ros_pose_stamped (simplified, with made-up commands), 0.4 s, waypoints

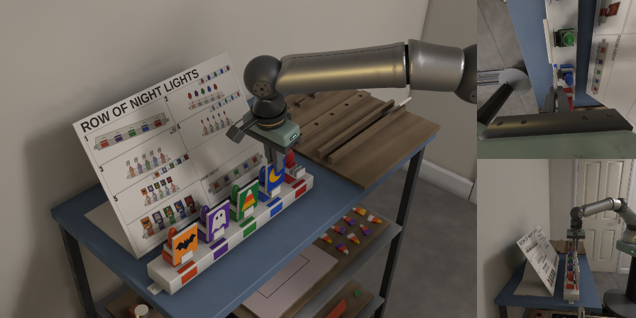R 697 131 1002, -8 -16 -98, 90 -44 0, 5. Base. Camera 493 1015 1703, 24 -76 -61, -95 -30 0
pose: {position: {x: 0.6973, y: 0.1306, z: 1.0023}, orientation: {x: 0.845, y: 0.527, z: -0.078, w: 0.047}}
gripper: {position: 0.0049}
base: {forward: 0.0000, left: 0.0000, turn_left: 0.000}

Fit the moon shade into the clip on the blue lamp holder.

pose: {position: {x: 0.6983, y: 0.1304, z: 0.9918}, orientation: {x: 0.842, y: 0.531, z: -0.082, w: 0.045}}
gripper: {position: 0.0000}
base: {forward: 0.0003, left: -0.0002, turn_left: 0.000}
